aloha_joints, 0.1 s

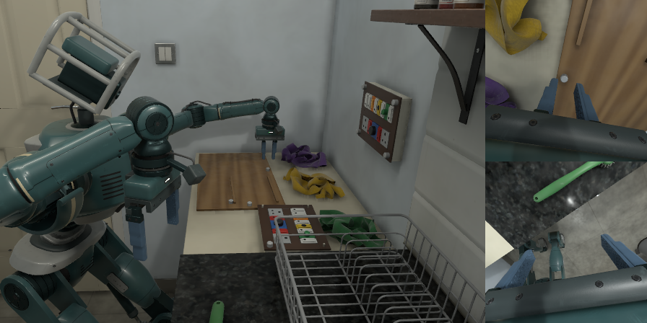R joints 129 61 -98 105 -64 111 -133, 382 -298 250, 0 0 -100, 0 -100 0, 110. L joints 79 84 -69 73 86 -100 -81, 381 618 76, -1 0 -100, -93 -36 1, 28. Torso joints 263. Base. Camera 684 -830 617, -25 90 -36, 96 28 2
[1.386, 1.475, -1.208, 1.268, 1.502, -1.747, -1.414, 0.26, 2.259, 1.064, -1.703, 1.830, -1.113, 1.934, -2.313, 1.00, 0.263, 0.000, 0.000, 0.000]

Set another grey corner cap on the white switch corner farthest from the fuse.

[1.356, 1.479, -1.222, 1.246, 1.504, -1.703, -1.440, 0.26, 2.259, 1.065, -1.703, 1.830, -1.113, 1.934, -2.313, 1.00, 0.263, 0.000, 0.000, 0.000]
